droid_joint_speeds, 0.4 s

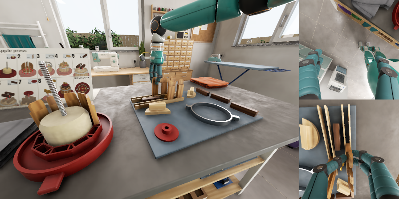R joints 78 72 -74 73 94 -79 39, 537 -433 928, 5 -2 -100, 93 -36 5, 10, tips 0 -14 145, 12 13 146, -12 12 147. L joints 98 112 -58 120 -58 108 -52, 276 391 1181, 0 0 -100, 0 -100 0, 126, tips 0 75 145, 12 -74 147, -12 -74 147. Torso joints 484. Base. Head -42 26. Camera 176 -62 1071, 67 -61 -44, -67 -74 0

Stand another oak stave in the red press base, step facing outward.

[0.16, 0.06, 0.08, 0.29, 0.02, -0.20, 0.08, 1.00, 0.000, 0.012, -0.007, 0.000, -0.011, -0.008, 0.000, -0.010, -0.008, 0.00, 0.00, 0.00, 0.00, 0.00, 0.00, 0.00, 0.00, 0.000, 0.000, 0.000, 0.000, 0.000, 0.000, 0.000, 0.000, 0.000, 0.000, 0.000, 0.000, 0.000, 0.00, 0.00]
